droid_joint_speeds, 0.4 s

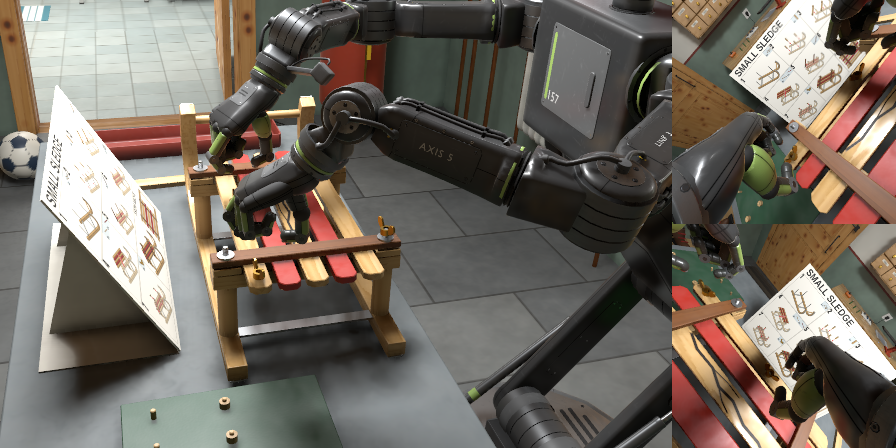R joints 89 18 -81 72 65 -67 36, 634 -30 194, 0 -1 -100, 94 35 0, 17, tips 17 24 106, 17 69 107, 7 43 74, -10 40 66, -21 39 59. L joints 83 38 -73 78 70 -66 20, 635 186 192, 0 0 -100, -94 34 0, 17, tips 16 -24 106, 17 -69 107, 6 -43 74, -10 -40 65, -21 -39 60. Torso joints 400. Base. Camera 791 1019 703, -25 -83 -49, -96 26 4

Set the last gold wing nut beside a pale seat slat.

[0.02, 0.65, -0.02, 1.05, -0.03, -0.17, 0.40, 0.82, 0.000, 0.000, 0.000, 0.000, 0.000, 0.000, 0.000, 0.000, 0.000, 0.000, 0.000, 0.000, 0.000, 0.000, 0.000, -0.03, 0.35, 0.00, 0.92, -0.13, -0.20, 0.59, 0.82, 0.000, 0.000, 0.000, 0.000, 0.000, 0.000, 0.000, 0.000, 0.000, 0.000, 0.000, 0.002, 0.000, 0.000, 0.000, -0.003, 0.000, 0.000, 0.000]
